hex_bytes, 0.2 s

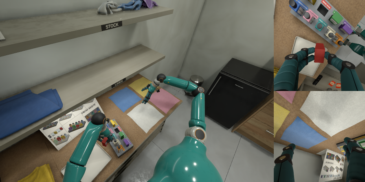R 97 790 748, -52 85 -4, 8 0 -100, 126, tips 0 -75 146, 12 74 147, -12 74 147. L -167 778 339, 0 100 -1, 95 -1 -31, 21, tips 0 20 146, 12 -18 147, -12 -19 146. Base. Camera 949, 3 70 71, 100 -5 0

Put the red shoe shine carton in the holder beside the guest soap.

8008008008008008000008008008008008008008008008008F880B7FB7F97FC662F23800800800800800800800800800800800800
